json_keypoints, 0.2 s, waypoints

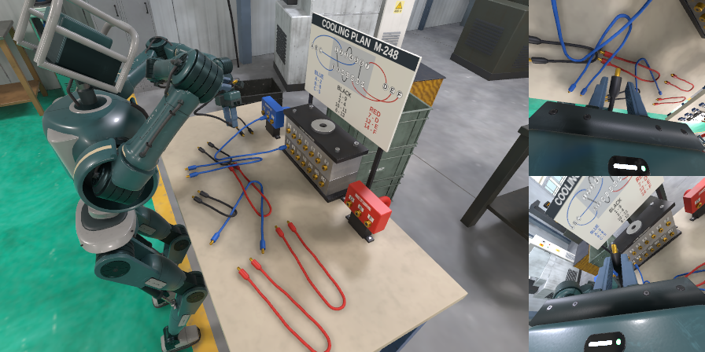R 414 25 405, 94 -8 -33, -24 -86 -45, 16. L 450 114 201, -1 -33 -94, 30 -90 31, 31. Base. Camera 140 -829 808, 32 67 -67, 90 -43 1
{"right": {"points": [300.8, 34.9, 444.4, 417.9, 40.4, 412.8, 409.3, 9.4, 396.4]}, "left": {"points": [451.3, 153.7, 314.5, 457.7, 90.8, 209.3, 442.5, 137.1, 193.2]}, "base": [0.0, 0.0, 0.000]}

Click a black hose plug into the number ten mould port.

{"right": {"points": [300.6, 34.1, 445.0, 415.5, 33.8, 409.0, 410.9, 16.6, 400.0]}, "left": {"points": [451.3, 153.9, 314.9, 453.2, 104.5, 205.0, 447.0, 123.7, 198.4]}, "base": [0.2, -0.6, 0.000]}
